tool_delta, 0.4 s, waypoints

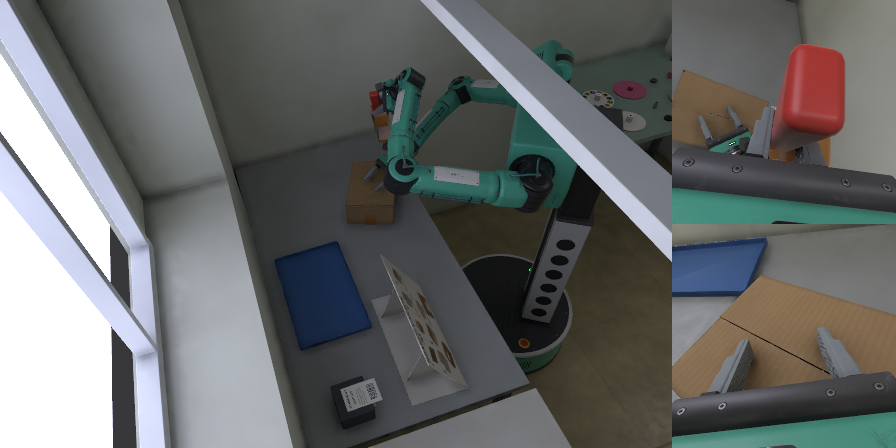R 26 1506 1535, -75 48 -46, -52 0 85, 70. L 49 1149 1563, -59 73 34, 2 -41 91, 22. Base. Camera 1635, -6 75 66, 100 8 0

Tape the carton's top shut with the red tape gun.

R492501503500498501500 L471603555509508522478 B500500500
